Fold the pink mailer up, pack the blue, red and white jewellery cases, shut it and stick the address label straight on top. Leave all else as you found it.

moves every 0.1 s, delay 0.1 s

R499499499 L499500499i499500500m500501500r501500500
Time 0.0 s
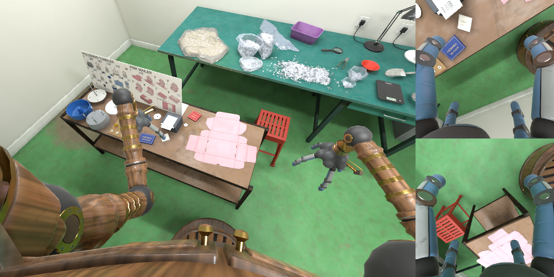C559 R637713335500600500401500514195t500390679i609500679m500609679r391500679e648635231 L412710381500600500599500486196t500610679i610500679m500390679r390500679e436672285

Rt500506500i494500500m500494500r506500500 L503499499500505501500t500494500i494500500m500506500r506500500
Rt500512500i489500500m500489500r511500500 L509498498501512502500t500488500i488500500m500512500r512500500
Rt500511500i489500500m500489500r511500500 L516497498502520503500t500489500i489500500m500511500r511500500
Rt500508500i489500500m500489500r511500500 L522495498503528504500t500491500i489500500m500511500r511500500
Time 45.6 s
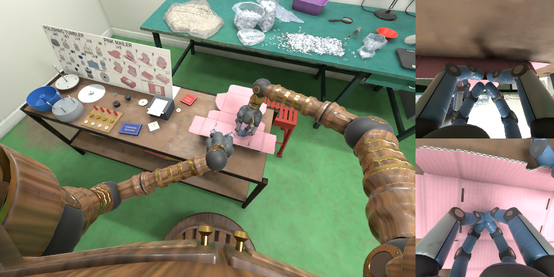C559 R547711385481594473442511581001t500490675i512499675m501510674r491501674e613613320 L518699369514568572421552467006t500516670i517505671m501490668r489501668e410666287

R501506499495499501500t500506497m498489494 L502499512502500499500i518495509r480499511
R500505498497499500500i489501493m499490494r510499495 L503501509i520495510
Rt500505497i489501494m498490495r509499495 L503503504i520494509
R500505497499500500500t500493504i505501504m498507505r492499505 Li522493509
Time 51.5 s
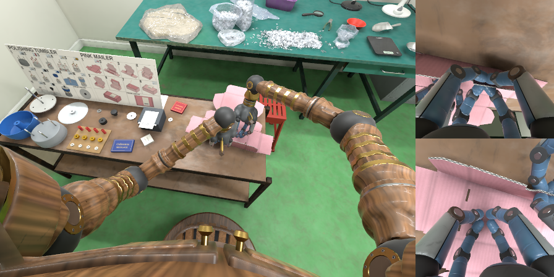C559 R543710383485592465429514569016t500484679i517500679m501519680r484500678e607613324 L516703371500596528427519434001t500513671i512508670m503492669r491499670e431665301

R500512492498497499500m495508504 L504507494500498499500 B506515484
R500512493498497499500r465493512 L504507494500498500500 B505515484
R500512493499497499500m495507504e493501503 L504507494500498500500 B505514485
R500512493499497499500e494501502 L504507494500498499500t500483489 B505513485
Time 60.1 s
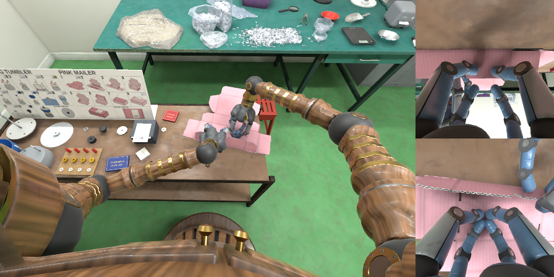C559 R539711383480592466439515578010t500484679i517500679m500514677r487501677e607615324 L512700376518568571419551471044t500532679i532501679m500468679r468500679e402662293

Rm495523509r467503512 L502505511494500501500
Rr466503512 L502505509494500502500
Rm496524510r465503512 L502504507495500501500i501501500
Rm496525510r464502512 L502504506496500501500i502502501
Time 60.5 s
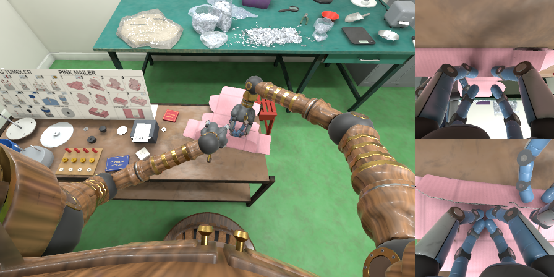C559 R539711383480592466439515578011t500484679i517500679m499514677r487501677e607614324 L513701379516575564418546466044t500532678i529497678m500468679r468500679e406662295

Lt500500501
Rm497526510r463502513 Li503503501
R499513497r462501513 L500503503501500499500
Rm497527510 Li504503501
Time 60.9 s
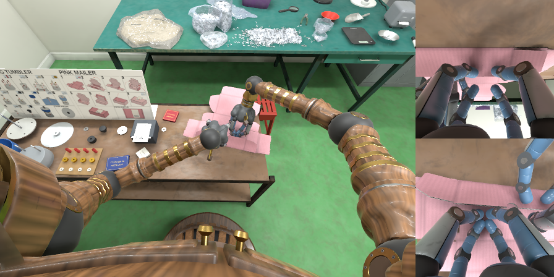C559 R539710384480592466439515578011t500484679i517500679m499514678r487501677e607614324 L513701380515577561418544464044t500532679i530498678m500468679r468500679e407662296

Rm498527510r461501513
Rm498528510r460501513 L501504503t500495500i497501501m500505500r505500500
Rr459501513 L501504503499501500500
R500513497m498529510r459500513 L501504504497501501500m500505500r505499500
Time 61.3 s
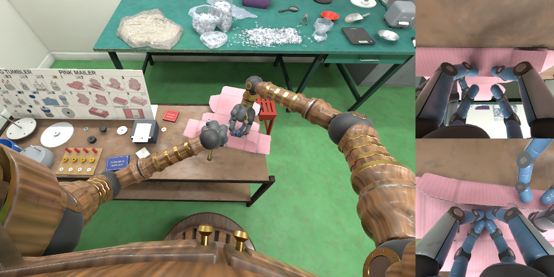C559 R539710384480592466439515578012t500484679i517500679m499515678r486501677e607614324 L513701380515578561418545464040t500530679i530499678m500470679r470501679e408662297

R500513497r458500513 L500505504496500501500t500495500i496501500m500505500r505499500
Rm499529510 L500505504495500501500i496500500
Rr457500513 L500506504494500502500i496501500r503500500
R500513497r457499512 L500506504493500502500t500489494i484501492m500517491r517500491
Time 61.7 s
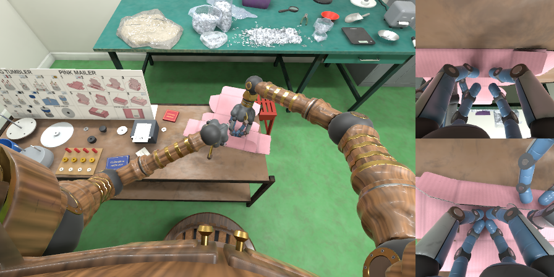C559 R539710384480592466439515578013t500484679i517500679m499516678r486501678e607614324 L513702380514582555417540461030t500525679i526499679m500476679r475500679e410662300

L500506504493500502500t500478487i469502481m500532479r533500479
Rm499528510r456499512 L500505504492500502500t500472481i460502470m500540469r540500469
Rm500528510 L499504502490500502500t500481487i472500478m500529477r529500477
Rr455499512 L500504500489500503500t500485490i476500482m500527479r527500479
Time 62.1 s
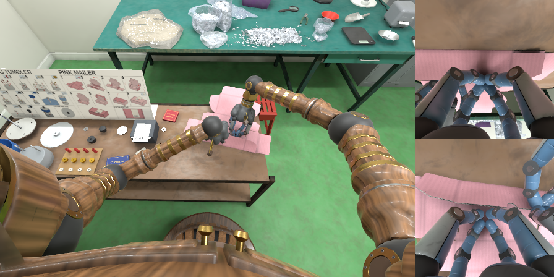C559 R539710383480592466439515578013t500484679i517500679m499517679r486501678e607614324 L513703381511590542416531456001t500510671i509500669m500490671r490500671e414660304

L500504499488500504500
Rr454498512 L500505498489500503500t500510508i511500509m500487508r486501508
L500505498492501502500
Rm500528510 L500505498495501502500t500503501i500500501m500503499r503501499
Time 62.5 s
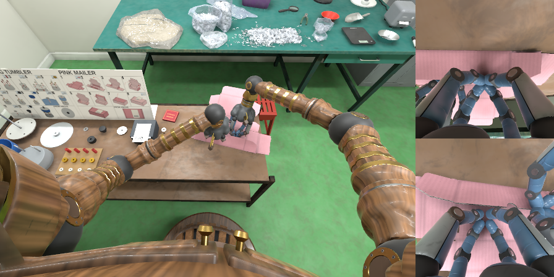C559 R539710383480592466439515578014t500484679i517500679m500517679r485501678e607614324 L513703380508595529414521453011t500514675i513500674m500483676r483500676e418657311

Rr454498512 Lt500487491i479500486m500527483r527500483
Lt500481488i473500481m500533477r534500477
L500504499499500500500t500487492i479499486m501525483r525501483
Rm501528510r454498512 Lt500489493i481500487m501523484
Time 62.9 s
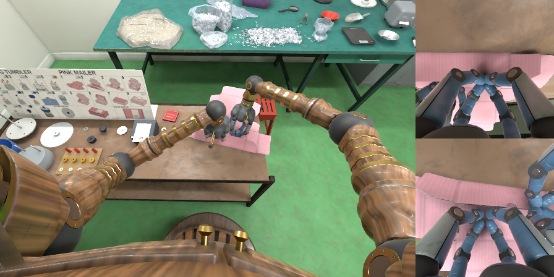C559 R539710383480592466439515578014t500484679i517500679m499517679r485501678e607614324 L513703380507596527414520453002t500510672i509500671m499488674r488499674e418657312

Rm501528509 Lt500491495i484500490m501521486r521501486
Rr454497512 Lt500493496i486500492m501518488r519501488
Rm501527509r453497512 L500504499t500494497i488500493m501516490r516501490
L501504500t500495497i490500494m501515491r515501491
L501504502t500496498i492500495m501513492r513501492
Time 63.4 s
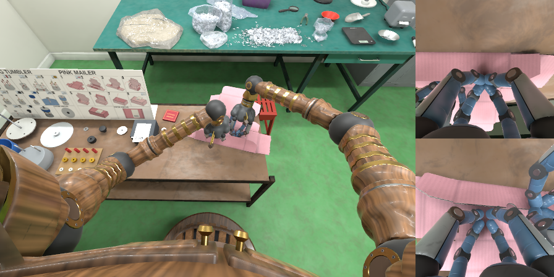C559 R539710383480592466439515578015t500484679i517500679m500518679r485501678e607614324 L513703380507596527414520452002t500510673i509500672m499488674r489499674e418656312

Rm500526509 L502504504t500497499i493500496m501511493r512501493
Rm500525509 L502505505t500498499i494500497m501510494r510501494
L501506504t500498500i495500498m501509495r509501495
L501506504t500499500i496500498m501508495
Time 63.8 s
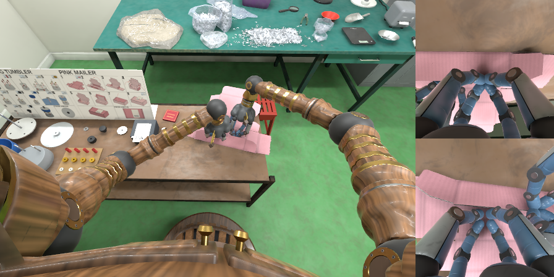C559 R539710384480592467439515578015t500484679i517500679m500519680r484500678e607614324 L513704381507596526414519452003t500511673i510500672m499488675r488500675e419656314

Rm500524509r453497512 L501506503r508500495
Li497500499m501507496r507500496
Rm499523508r453496512 Lt500500501m501506496
Li498500500m501506497
R502500500499501500500t500494500i505500500m499529507r447497510 Lr506500497
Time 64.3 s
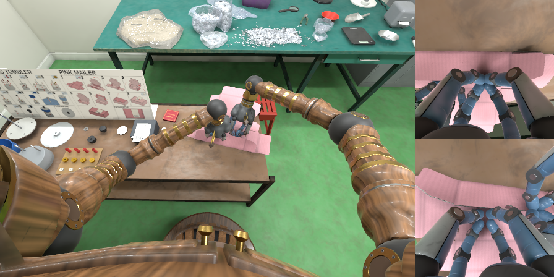C559 R539710384480592466439515578018t500483679i517500679m501521681r483500679e607614324 L513704382507596526414519452004t500511673i510500673m499488675r488500675e419656314

R506498499499502501500t500492500i508500500m499532506r445497509 Li499500500m501505497
R514495499500504503500t500493500m499523502r453499506 Lt500501501m501505497r505501497
R520483500502506505500m499510499r460500505 Lt500502502i500500501m500503498r503501498
R529476503505507509500t500496500i505500500m500489496r467500503e537498477 Lt500503502i502500502m500502499r502501499
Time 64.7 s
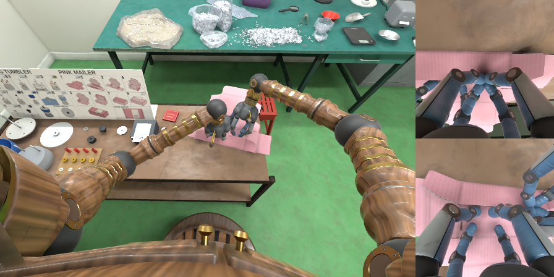C559 R543704383474592469443511581054t500476679i524500679m500549685r448497686e615614319 L513704381507596526414519452004t500511673i510500673m500488675r488499675e419656313

R537477505508508513500t500493500i508500500m500485494r481501499e544502466 Lr501501499
R544482506512508515500m500486495r522502495e546511455 Lt500503502i502500502m501501499
R548489505515507516500t500496500m500493497r533502494e541519447 Li503500502m500501500r501500500
R551493506516507516500r531502494e533523444 Lt500503503r501500500
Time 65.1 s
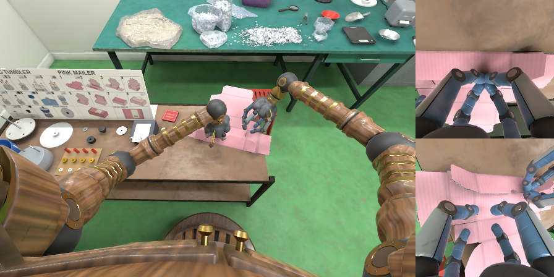C559 R560696387453587489452485587045t500469679i531500679m500533679r451499683e634618300 L513704381507596527414519453006t500512674i511500673m500487675r487500676e418656312

R551495508516509516500r517501496e522527445
R547497509514511516500e512529452 Lt500504503m501500500r500500499
R538501511508515515500e502525465 Li504500503m500499501r498500501
R525504513501519513500e496520480 Lt500505503m500497501r497500501
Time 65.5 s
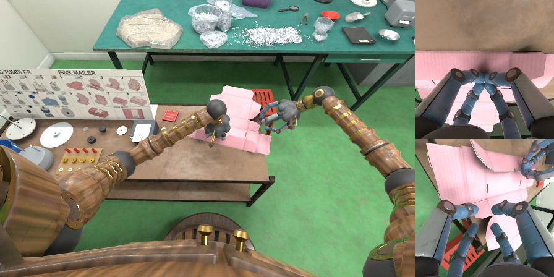C559 R580695392434574515474459587044t500469679i532500679m500532679r468500679e640629279 L513704381507596527414519453006t500512675i512500674m500486676r486500676e418656313

R512506515493522511500 Lt500506503i505500503
R503509516488524510500 Li506500503m500497501r497500501
R499509517485526510500 Li506500504
R498509517484526510500e492507503
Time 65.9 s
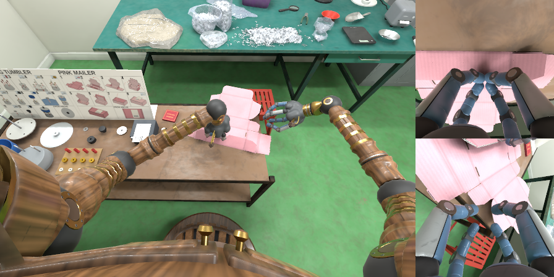C559 R583698400430566528513473595044t500469679i532500679m500532679r468500679e637635277 L513704381507596527414519453010t500513675i512500674m500483677r483500677e418656313

R499509517485526510500e493505504 Lt500504503i504500503m500501500r501500500
R498509517485526509500e493505503 Lt500503502i503500502m500503499r503500499
R498510517484525509500e492505504 Lm500502499
R498509517485525510500e493505505 Li504500503r500501500
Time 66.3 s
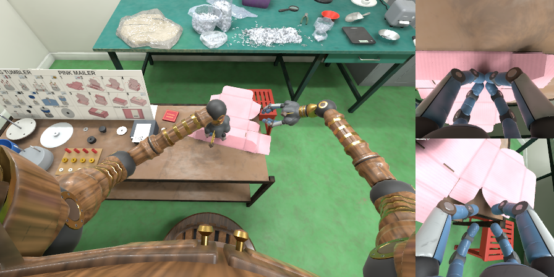C559 R583702408433564539551501586044t500469679i532500679m500532679r468500679e634637278 L513704381507596527414519453009t500513675i512500674m500485677r485500677e418656313

R498508517485525510500e494503505 Lt500504502i505500503m500499500
R498508515486523508500e494502505 Lt500505503i506500503m500498501r498500501
R498506511490518506500e496501505 Lm500497501r498500501
R498503506494511504500 Lm500498501
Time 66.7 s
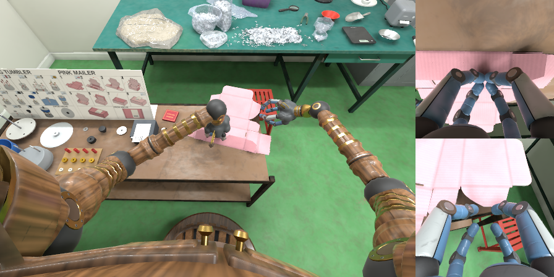C559 R583706415439564547574525562044t500469679i532500679m500532679r468500679e632637280 L513704381507596527414519453011t500514675i512500674m500484677r484500677e418656312

R499500502497505501500
Lt500504503i505500503m500501500r501500500
hold
R500500500501500500500
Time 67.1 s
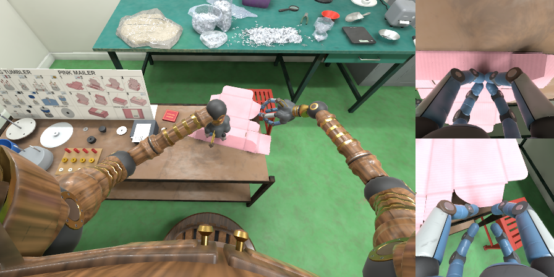C559 R583706416441565548577527558044t500469679i532500679m500532679r468500679e633637280 L513704381507596527414519452010t500513675i513500675m500483678r484500678e419656313

Lt500505503m500499500r499500500
R499499499500500500500 Li505500503
hold
hold
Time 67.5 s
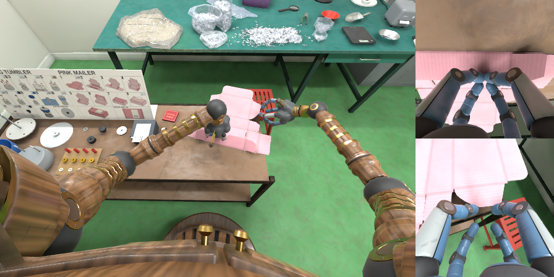C559 R583706416441564548577528558044t500469679i532500679m500532679r468500679e632637280 L513704381507596527414519453011t500513675i513500675m500482678r483500678e419656313

R493498501500501500500 Lt500506503i506500504r499500501
R485497502
R476497504499501500500i500499500 Li506500503
R472496505500500500500 Lr501500500
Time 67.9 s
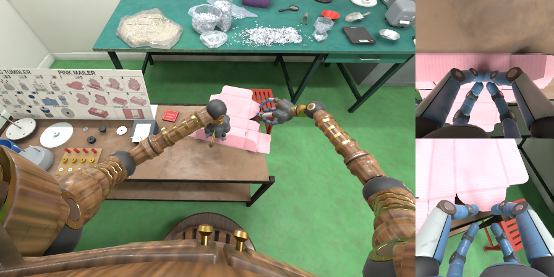C559 R575705417441565549577528557044t500469679i531500679m500532679r468500679e631638281 L513704381507596527414519453014t500515677i514500676m500482678r482500679e418656313

R474495504502497498500e495498511
R478493501505492496500e497496509
R486487495510485492500e502494505
R492482489513479489500e506492502
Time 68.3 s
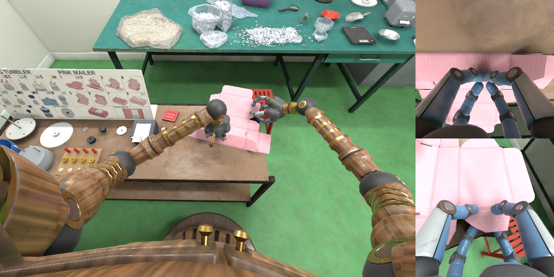C559 R568702417439565546571518568044t500469679i531500679m500532679r468500679e631636284 L513704381507596527414519453014t500515676i515500676m500482678r482499679e419656312

R496479486514476489500e508491501
R496479485515475489500e508491501
R496480483515474490500e507491501
R496481481514473491500m501499499e506492502 Lm500500501
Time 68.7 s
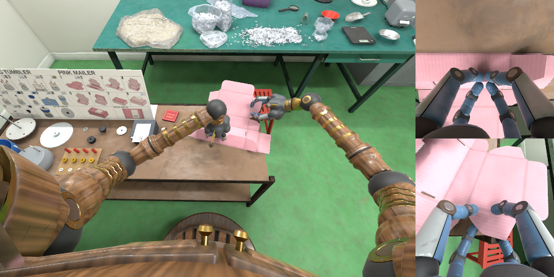C559 R566693409434566536537486592044t500469679i531500679m499533679r468500679e635633283 L513705381507596527414519453014t500515676i515500676m500482678r482499679e418656312

R495482478515473492500m502499499e506493501
R494482475515473492500
R492483472514474493500m502498500
R491485472513476494500
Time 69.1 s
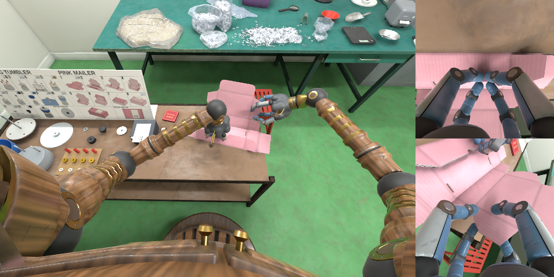C559 R564686399431567526502465594044t500469679i531500679m499533679r467500679e639630280 L513705381507596527414519453014t500515676i515500676m499482679r482499679e418656312

R492489478510482496500
R494493485506488498500
R497497492m503499499r502499499
R498498497500498500500
